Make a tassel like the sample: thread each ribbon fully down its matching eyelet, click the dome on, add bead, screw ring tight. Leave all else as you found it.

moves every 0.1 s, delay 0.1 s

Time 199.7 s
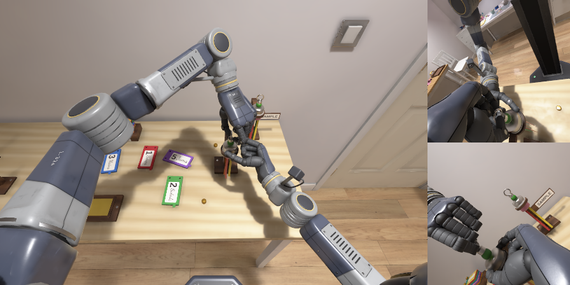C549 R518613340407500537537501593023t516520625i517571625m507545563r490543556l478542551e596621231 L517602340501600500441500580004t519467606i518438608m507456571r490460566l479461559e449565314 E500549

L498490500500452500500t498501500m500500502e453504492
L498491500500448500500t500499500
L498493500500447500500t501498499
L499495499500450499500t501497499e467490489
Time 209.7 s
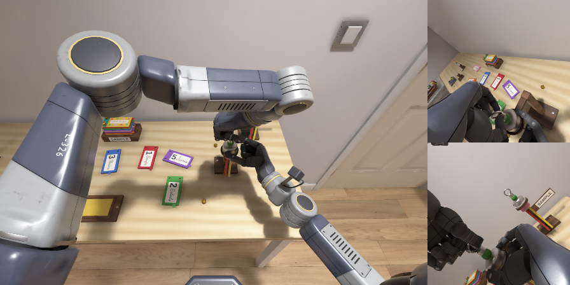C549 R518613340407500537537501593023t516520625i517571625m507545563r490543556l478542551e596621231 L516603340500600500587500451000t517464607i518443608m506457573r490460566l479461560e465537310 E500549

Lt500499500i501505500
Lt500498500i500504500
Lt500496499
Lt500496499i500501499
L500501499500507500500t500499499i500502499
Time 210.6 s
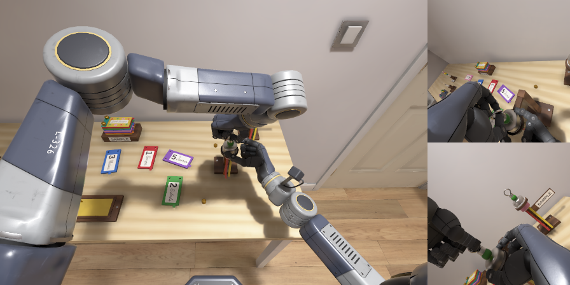C549 R518613340407500537537501593023t516520625i517572625m507545563r490543556l478542551e596621231 L516603340500600500573500432000t518462607i519447609m506457573r490460565l479461559e460535311 E500549

L499501500500548500500t500494496i502508495r500499498
L500501500500549500500t499492497i502509495l500499499e450507499
L500501500500550499500
L501501500500550499500t497491496i502511493m500500499
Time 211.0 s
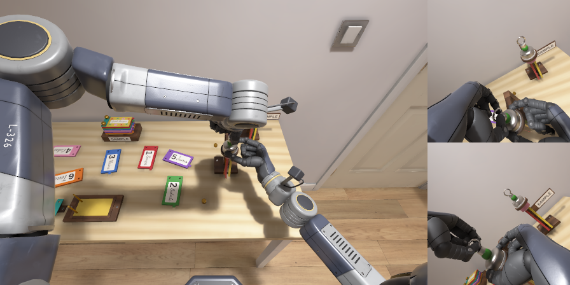C549 R518613340407500537537501593023t516520625i517572625m507545563r490543556l478542551e596621231 L515603341499600500513500401000t521463606i519446610m506456571r491459563l479461557e443533310 E500549

L501501500501549500500e456512491
L501501499501546500500t497490494r499500499l500500499
L501501499500542500500t497489494i503512492m500500499
Rt500531490 L501501499500539500500
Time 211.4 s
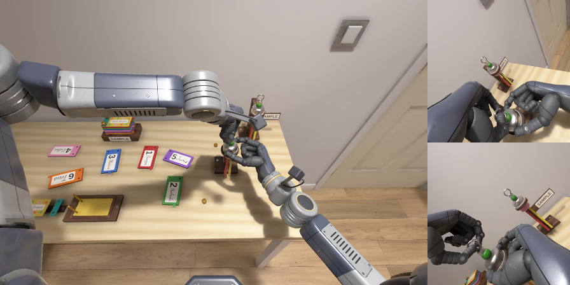C549 R518613340407500537537501593023t516520625i517571625m507545563r490543556l478542551e597621231 L516603341499600500444499417000t522459605i519447609m506457570r490459563l479460557e424539307 E500549

L501500499501538499500t497492496i503512492e489527500
L500500498500535499500
L500500498500529500500t496491495i503513491r500500499
L500500498500522500500
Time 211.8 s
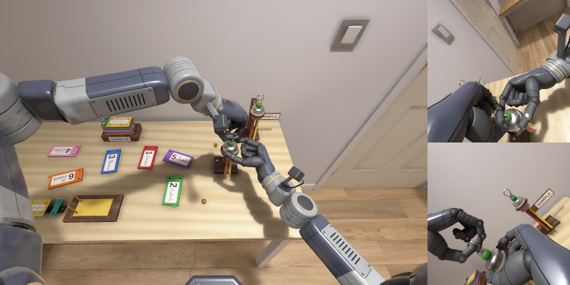C549 R518613340407500537537501593024t516519625i517570625m507545563r490543556l478542551e596621231 L516603341500600500409500459000t523458604i519447609m506457569r490459562l478460556e418550306 E500549

L500500498500512500500t496491495i503515490m500500499l501500499
L499500498500505500500t496490494
hold
L499500499t497489493i504516488r500499499
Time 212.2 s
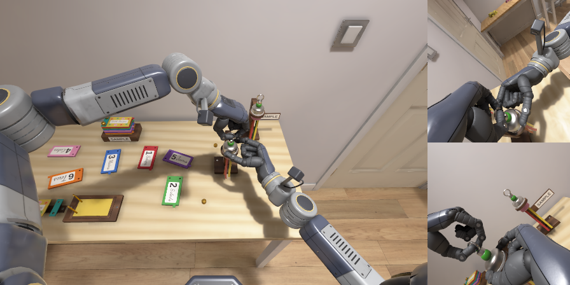C549 R518613340407500537537501593024t517518625i517570625m507545563r490543556l478542551e596621231 L517603341500600500402500478000t523458604i519447609m506456569r490459561l479460555e419555307 E500549

L499500499500498500500t497490494i503515489e501494500
L499500499500491500500t496498499i502506494m500500501r500500501l500500501e497489498
L499500498500485501500t494510502i499492498m500500502r500500502l500500502
L499500499500482501500t494517503i498484498m500500502
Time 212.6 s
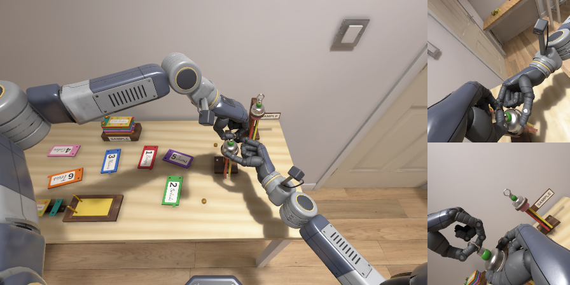C549 R518613340407500537537501593024t517518625i517570625m507545563r490543556l478542551e596621231 L516603341501600500404501471000t523458604i519447609m506457569r490459561l479460555e419553306 E500549

L499499499500481500500t494518503i498484499m500500505r500500502l500500502
L498500500500482500500t495517503m500501503r500500502
L499500499500485500500t497508500i499497500m500500503r500500502l500500502e503485499
L500499499500488499500t500500499i500501501r500500502
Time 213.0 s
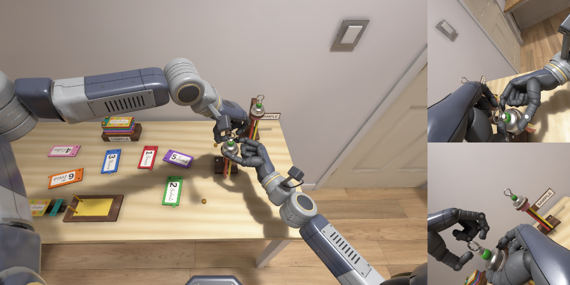C549 R518613340407500537537501593023t517519625i517571625m507545563r490543556l478542551e596621231 L516603341500600500416500446018t517476607i517430607m506457573r490459564l478460558e419546306 E500549

L500499499501491499500
Lr500501501l501501501
Lr500501501
hold
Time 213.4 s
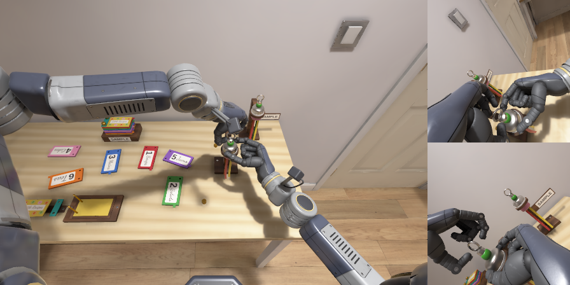C549 R518613340407500537537501593023t517519625i517571625m507545563r490543556l478542551e596621231 L516603341501600500424501435018t517477606i517431608m506457574r490459566l478460559e419542305 E500549

Lt500499500
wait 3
Rt499517497i501484496 L500500499500499500500
Rt499500500i500499500e507497505 L500500499500497501500
R500499499t500498500i500501500e511495508 L500495499500497501500
Rt500498500i501502500e515492510 L500487499e501492498
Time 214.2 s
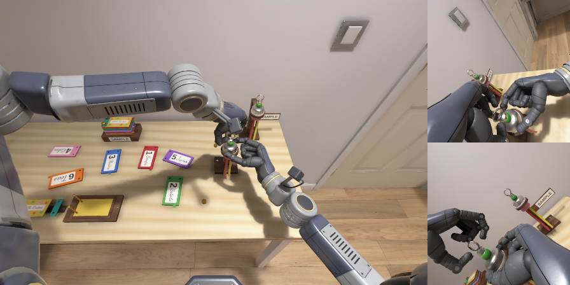C549 R518613340407500537537501593025t517518625i517571625m507545563r490543556l478542551e596621231 L516603341500600500425500434017t517476606i517431608m506457574r490460566l479461560e420542305 E500549

R500496499501500500500t500497500i500503500 L497481498e498489496
Rt499493499i499508500m500499503r500499502l500499501 L493477497e494489494
R499497499t499492499i499510500m500499506r500497503l500500503 L484479493e486492490
Rt499495500i499508500m500500506r500498506l500499503 L472485489e474495483
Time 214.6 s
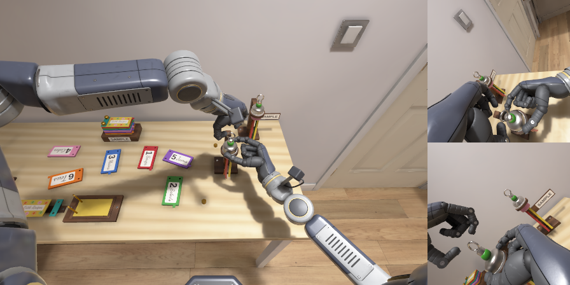C549 R518613340407500537537500593031t517514625i517576625m507544563r490543556l478541551e601618234 L515596340500600500426500433017t517476606i517431608m506457574r490460566l479461560e419537304 E500549

Rt499498500i499504500m500500506r500499504l501498506e500501500 L462491486e466507480
Rt499500500m500500505 L458493486e461516477
R503499497m500500504r500500502l500500503e496502493 L460494486e465519477
R511499494r500500502l500500502e508493493 L465495487499500500500e471522478
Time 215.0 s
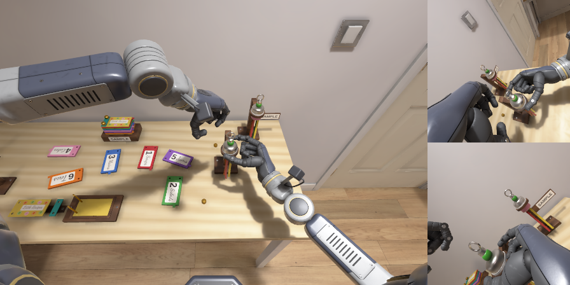C549 R518612340407500537537500593040t516509624i516584625m507544572r490540562l479539557e602618235 L500591335500600501426501433017t517476606i517431608m506457574r490460566l479461560e405539295 E500549

R519499491r500500502e535471507 L470496488e476517479
R529498488r500500502e551451513 L476496491
R535496486r500500502e547444509 L484497494
R537495485t500501500r500500502e538444503 L493499496
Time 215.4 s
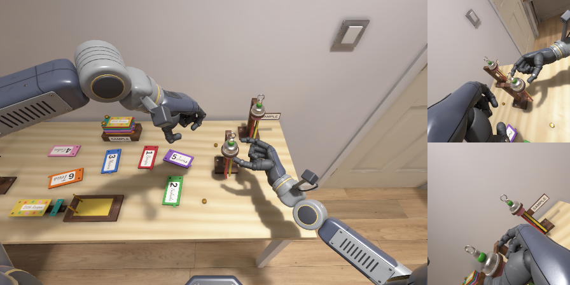C549 R526612336407501537537500593040t515509624i516584625m507544574r490540564l478539559e615606236 L486589331501600500426501433017t517476606i517431608m506457574r490460566l479461560e394546285 E500549

R534495485m500500501e528449500 L498500498
R527496488e518460499
R518498491
R509499495
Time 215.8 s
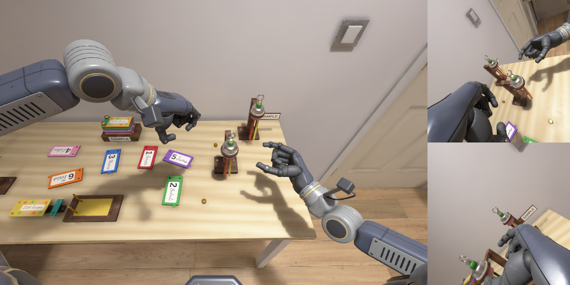C549 R541610331407500537537500593039t515509624i516584625m507544574r490540566l478539559e627584236 L484588330500600500426500433017t517476606i517431608m506457574r490460566l479461560e392546283 E500549

hold
hold
hold
hold
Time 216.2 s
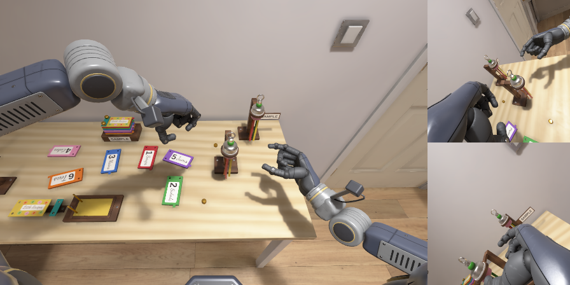C549 R543610329407500537537500593039t515509624i516584625m507544574r490540566l478539559e628581235 L484588330500600500426500433017t517476606i517431608m506457574r490460566l479461560e392546283 E500549

hold
hold
hold
hold
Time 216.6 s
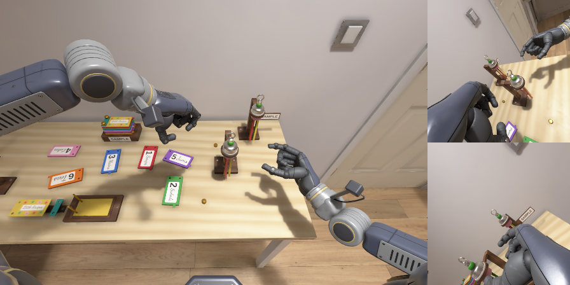C549 R543610330407500537537500593039t515509624i516584625m507544574r490540566l478539559e628581235 L484588330500600500426500433017t517476606i517431608m506457574r490460566l479461560e392546283 E500549

hold
hold
hold
hold
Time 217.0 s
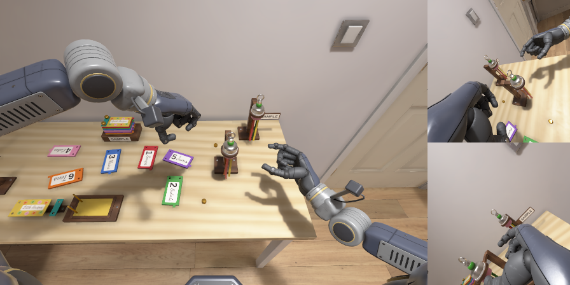C549 R543610330407500537537500593039t515509624i516584625m507544574r490540566l478539559e628581235 L484588330500600500426500433017t517476606i517431608m506457574r490460566l479461560e392546283 E500549

done
